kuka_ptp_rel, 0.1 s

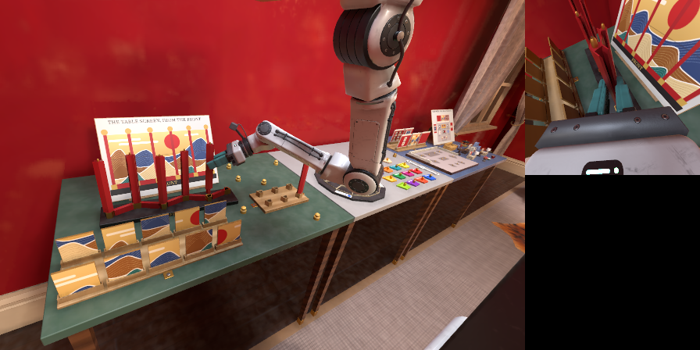R joints 99 28 -125 121 60 -55 138, 722 161 169, 32 81 -50, 93 -36 0, 17. Torso joints 600. Base. Camera -22 456 570, 72 -51 -47, -52 -85 13

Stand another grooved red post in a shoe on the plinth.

PTP_REL {A1 -0.35, A2 0.16, A3 0.13, A4 -0.38, A5 0.25, A6 -0.05, A7 -0.59}
GRIP(0.3)
